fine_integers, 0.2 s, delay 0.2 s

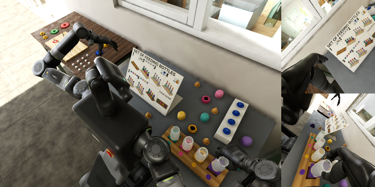R 216 -434 196, 0 1 -100, 41 91 1, 33, tips 16 20 124, 24 69 125, 6 67 125, -10 43 56, -22 42 51. L 328 432 294, 0 -1 -100, -94 34 -1, 96, tips 15 12 123, 21 -106 124, 4 -106 125, -13 -107 122, -28 -104 102. Base. Camera -105 -338 974, 38 45 -81, 67 -74 -10
21614,-43386,19605,-6501,-30661,-190,3253,1563,2035,12439,2395,6879,12543,574,6698,12467,-1050,4313,5569,-2201,4157,5101,32847,43225,29378,18077,-25693,99,9600,1505,1199,12309,2108,-10568,12423,400,-10621,12529,-1253,-10689,12155,-2814,-10438,10221,0,0,0

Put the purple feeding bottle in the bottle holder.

21679,-43532,15964,-6920,-30656,-41,1771,1793,4136,11936,2287,5803,12267,620,5837,12128,-1073,4347,5543,-2156,4153,5101,32878,43249,29344,18075,-25690,106,9600,1505,1199,12309,2108,-10566,12423,400,-10620,12529,-1253,-10689,12155,-2814,-10438,10221,-1,1,1
